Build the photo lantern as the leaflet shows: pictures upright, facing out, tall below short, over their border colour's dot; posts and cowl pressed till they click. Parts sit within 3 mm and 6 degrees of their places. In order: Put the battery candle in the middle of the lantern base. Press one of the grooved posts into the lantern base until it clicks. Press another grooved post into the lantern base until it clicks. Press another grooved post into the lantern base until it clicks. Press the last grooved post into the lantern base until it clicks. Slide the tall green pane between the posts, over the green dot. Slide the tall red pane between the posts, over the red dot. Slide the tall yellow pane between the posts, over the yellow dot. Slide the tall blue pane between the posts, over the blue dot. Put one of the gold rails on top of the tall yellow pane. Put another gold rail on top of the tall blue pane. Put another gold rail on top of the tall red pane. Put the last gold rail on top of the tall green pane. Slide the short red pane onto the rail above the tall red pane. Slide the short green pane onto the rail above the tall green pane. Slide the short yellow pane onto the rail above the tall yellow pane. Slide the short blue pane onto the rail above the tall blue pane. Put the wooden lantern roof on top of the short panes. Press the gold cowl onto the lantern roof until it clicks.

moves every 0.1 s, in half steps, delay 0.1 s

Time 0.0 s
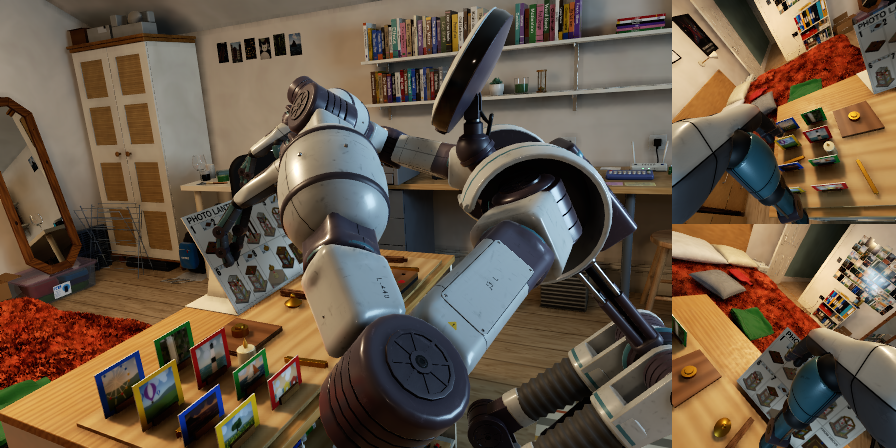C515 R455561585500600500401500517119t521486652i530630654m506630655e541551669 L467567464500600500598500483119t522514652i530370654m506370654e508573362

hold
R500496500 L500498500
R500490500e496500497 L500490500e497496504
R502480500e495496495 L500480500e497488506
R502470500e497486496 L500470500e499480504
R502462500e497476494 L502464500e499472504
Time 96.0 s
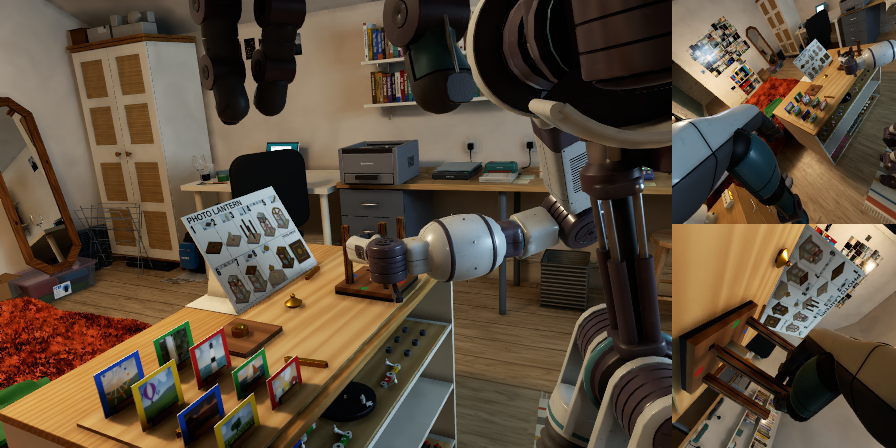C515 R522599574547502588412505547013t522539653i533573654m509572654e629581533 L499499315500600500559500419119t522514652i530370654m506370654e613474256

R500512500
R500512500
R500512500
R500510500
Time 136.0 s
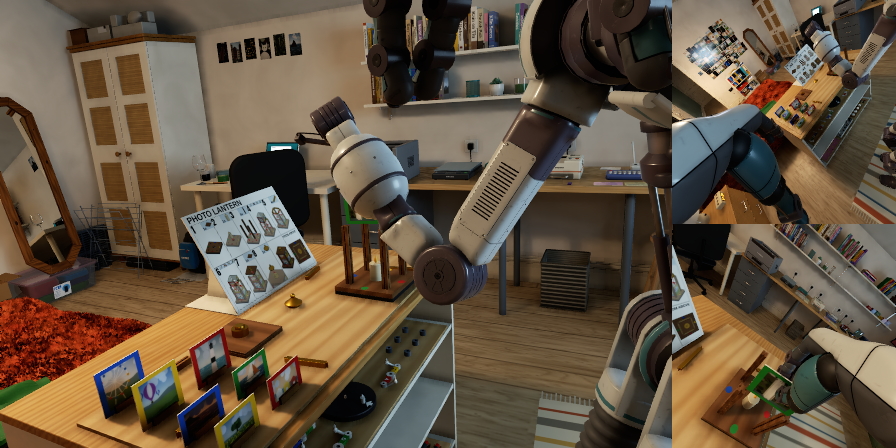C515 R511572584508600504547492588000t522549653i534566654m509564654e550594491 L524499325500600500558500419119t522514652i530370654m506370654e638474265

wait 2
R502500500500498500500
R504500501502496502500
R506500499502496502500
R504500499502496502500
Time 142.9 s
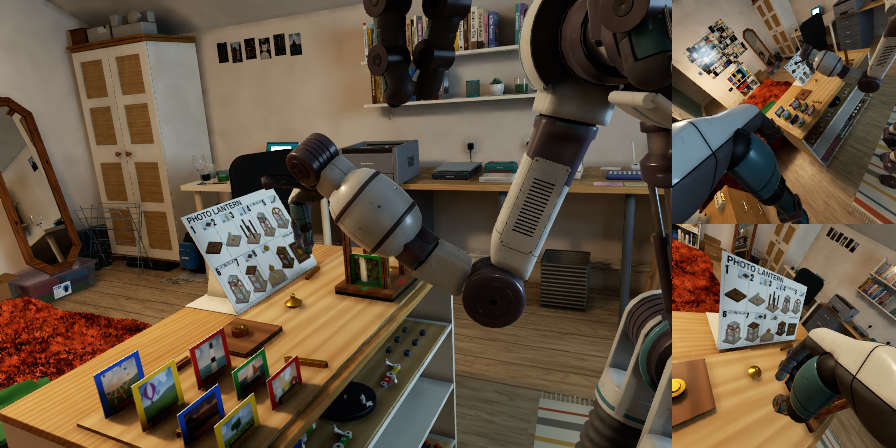C515 R474589543500600506478494597022t522537653i534579655m509579654e569603487 L524499325500600500558500419119t522514652i530370654m506370654e638474265

R422522417496460501500
R422520419496460501500
R422520419496460501500e484492514
R422518419496462501500e486490561
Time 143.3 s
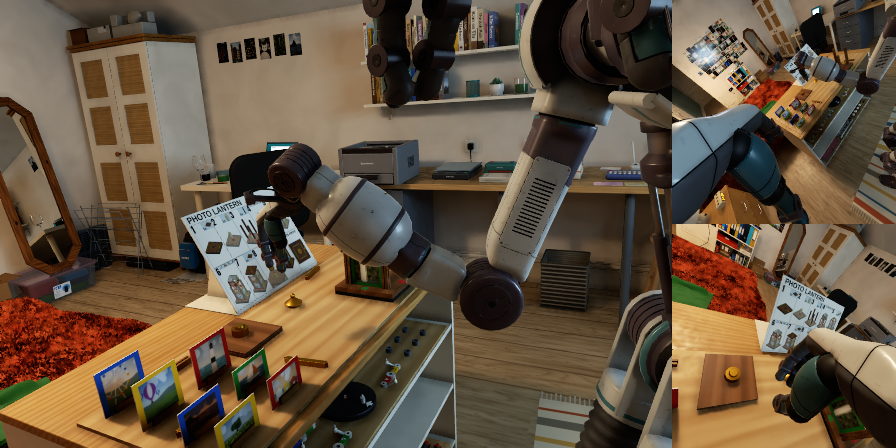C515 R458593526499600504453496588022t522537653i534579655m509579654e566602483 L524499325500600500558500419119t522514652i530370654m506370654e638474265

R422518421496462501500e483484595
R422520421496460501500e476474604
R422522421496460501500e468466601
R424522423496462501500e459458597
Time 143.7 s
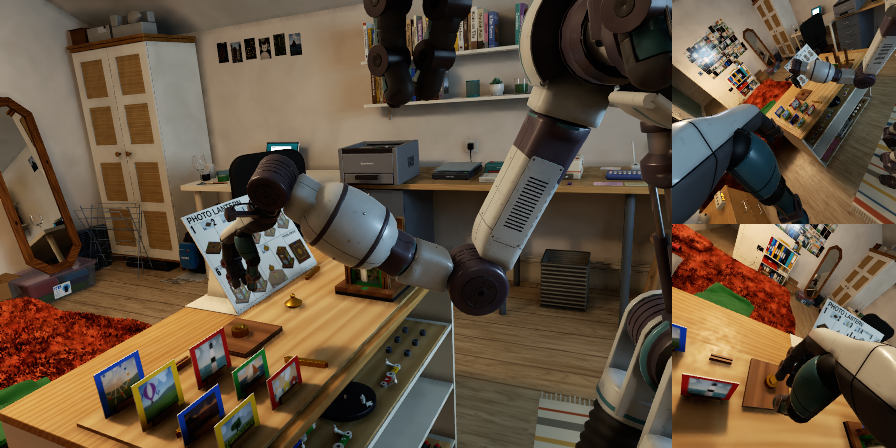C515 R442596509499600503431497572022t522537653i534579655m509579654e561599499 L524499325500600500558500419119t522514652i530370654m506370654e638474265

R429524426494464501500e458460569
R442530440494470501500e468474530
R456534454494478501500
R475538474496488501500
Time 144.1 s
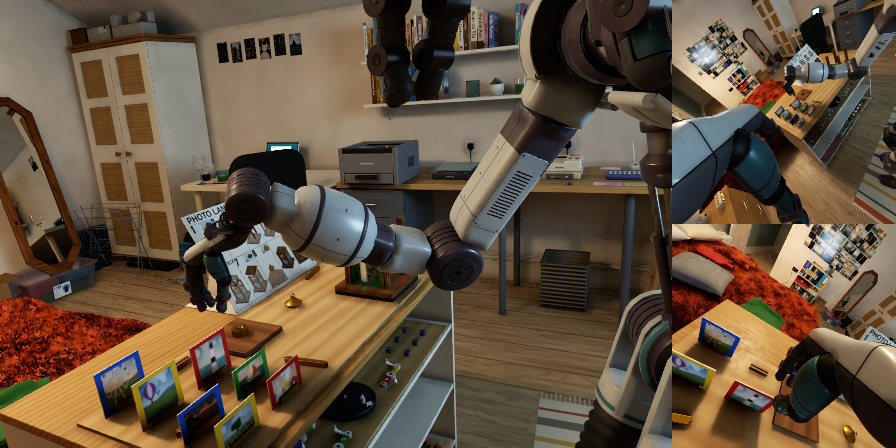C515 R428601494499600501415499553022t522537653i534579655m509579654e553591512 L524499325500600500558500419119t522514652i530370654m506370654e638474265

R489528488496494501500
R498516498
hold
hold
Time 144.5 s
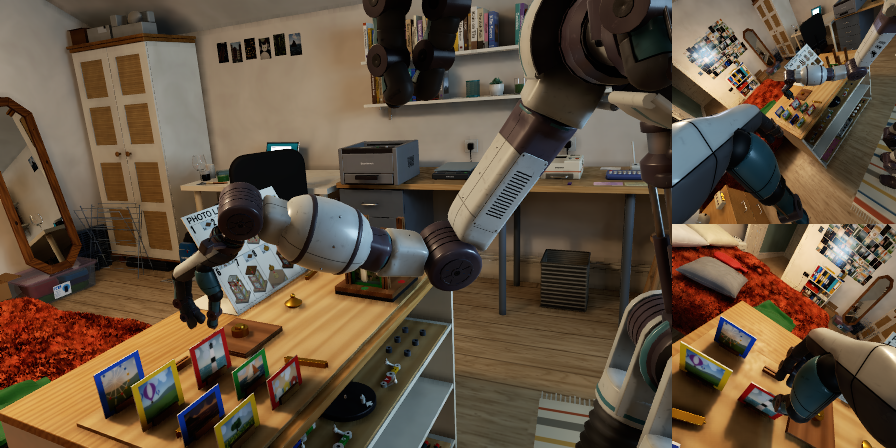C515 R425607491500600500412500548022t522537653i534579655m509579654e553591511 L524499325500600500558500419119t522514652i530370654m506370654e638474265

hold
R500510500
R500520500
R500536502
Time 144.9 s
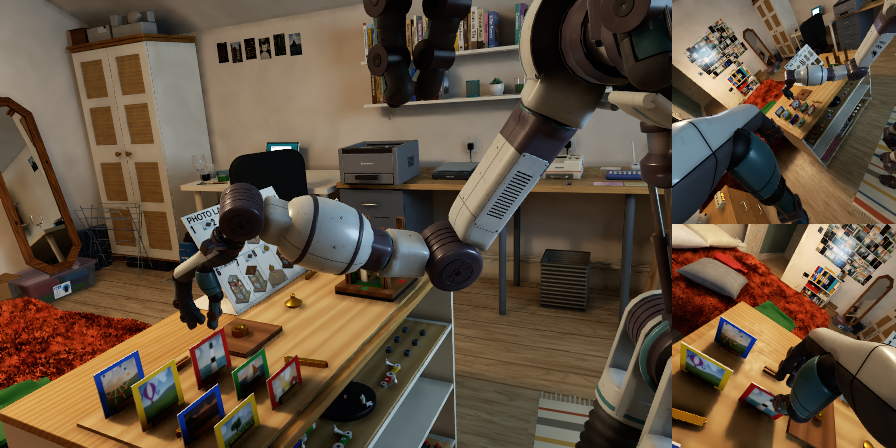C515 R425608491499600499412500548022t522537653i534579655m509579654e553592511 L524499325500600500558500419119t522514652i530370654m506370654e638474265

R500546502502500502500
R500554500
R500554500
R500540500500500500500
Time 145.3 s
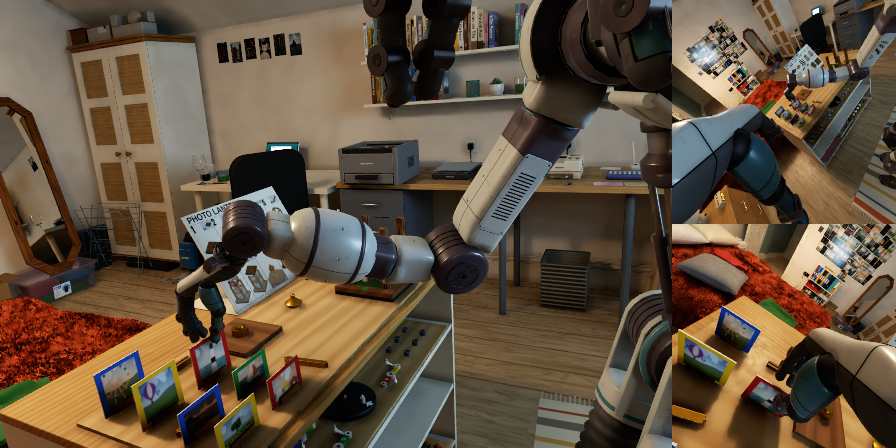C515 R425616491499600500412499548022t522537653i534579655m509579654e556593510 L524499325500600500558500419119t522514652i530370654m506370654e638474265

R500526500
R498510500
hold
hold
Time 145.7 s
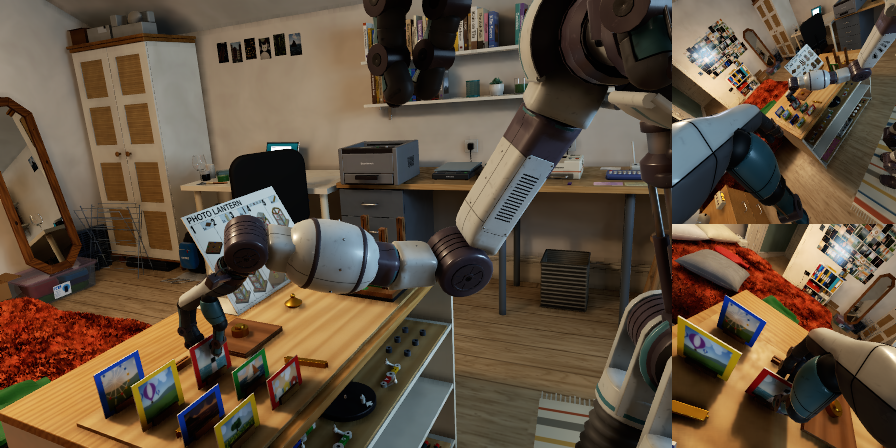C515 R425622491499600500412499548022t522537653i534579655m509579654e557594509 L524499325500600500558500419119t522514652i530370654m506370654e638474265

hold
Rt500503500i500496500m500497500
Rt500504500i500495500m500496500
Ri500494500m500496501
Rt500504501i500494500m500496501
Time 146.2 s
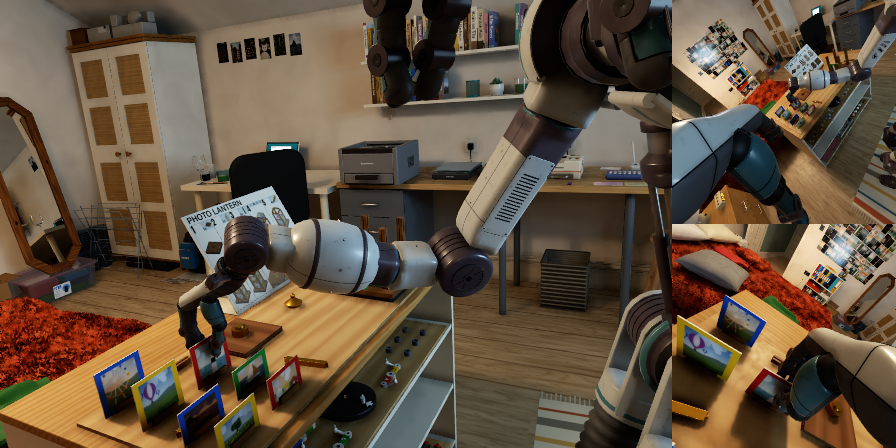C515 R425622491499600500412499548015t522540653i534575655m509576654e557594509 L524499325500600500558500419119t522514652i530370654m506370654e638474265

Rt500503500i500494500m500495500
Rt500504500i500494500m500494500
Rt499505500i500494500m500494500
Rm500494500
